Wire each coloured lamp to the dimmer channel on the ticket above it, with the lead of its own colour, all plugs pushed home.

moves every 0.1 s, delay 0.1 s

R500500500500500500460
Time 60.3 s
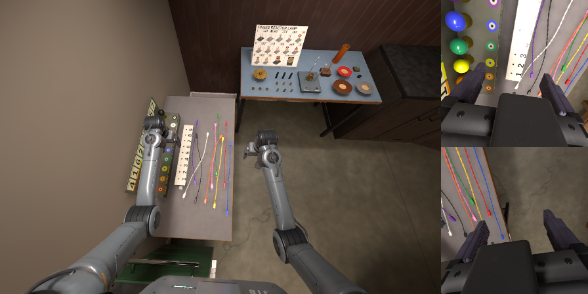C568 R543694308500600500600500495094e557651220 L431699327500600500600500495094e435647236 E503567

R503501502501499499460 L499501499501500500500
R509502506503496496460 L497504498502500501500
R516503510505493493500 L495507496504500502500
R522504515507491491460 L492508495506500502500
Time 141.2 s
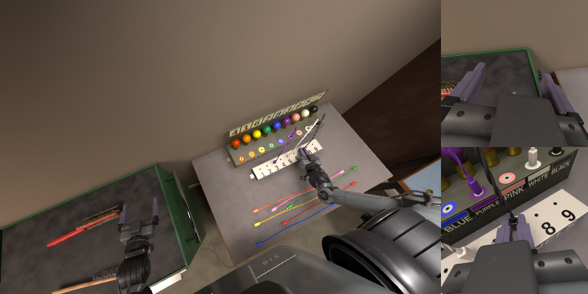C569 R616713331501546589600500499013e638613246 L422662256473540587596518522094e472628125 E475568

hold
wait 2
L500499500
R500501500 L500497500
Re496499501 L500494500e500493500
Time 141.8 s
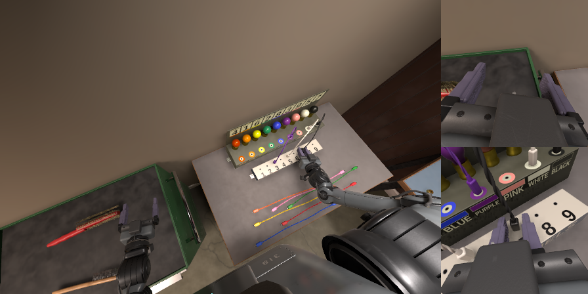C569 R616713331501546589600500499026e638614246 L422661256473540587596518522094e472628125 E475568

Re493498500 L500490500e500488500
Re491499498 L500487500e500485500
Re489499497 L500485500e500484500
Re488498497 L500483500e500482500
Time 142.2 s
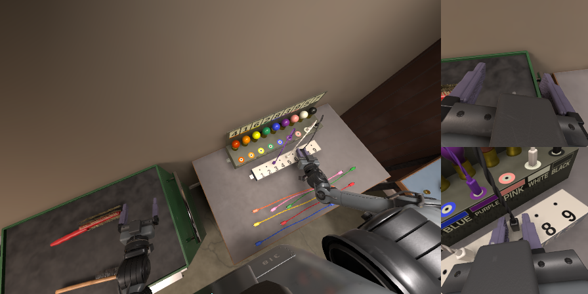C569 R619715329501546589600500499026e637616244 L424659255473540588596518521094e474626124 E475568

Re486498497 L500482500e500481500
Re485498497 L500481500e500481500
Re484498498 L500481500e500480500
Re483498499 L500481500e500481500
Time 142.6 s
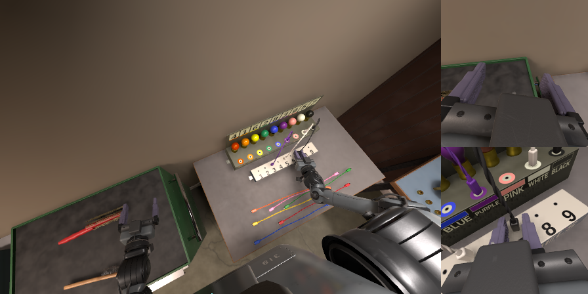C568 R618723332501546589600500499026e631623246 L424659258473540587596518522094e474625127 E475568

Re483497499 L500482500e500482500
Re484497500 L500484500e500483500
Re485498501 L500486500e500486500
Re488498500 L500488500e500488500
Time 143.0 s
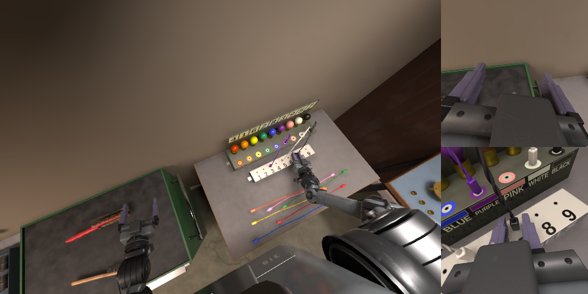C569 R617732329501546589600500499026e622629242 L422659255473540587596518521094e472625124 E475568

R500499500e491498500 L500491500e500492500
Re495498500 L500495500e500495500
hold
R500500500
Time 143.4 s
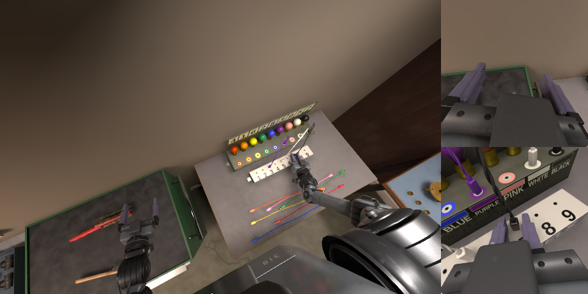C569 R618735329500546589600500499026e619632242 L424659253472540587596518522094e474625123 E475568

hold
hold
R500496492497502500500
R500493484493505500500
R498489475489507500500
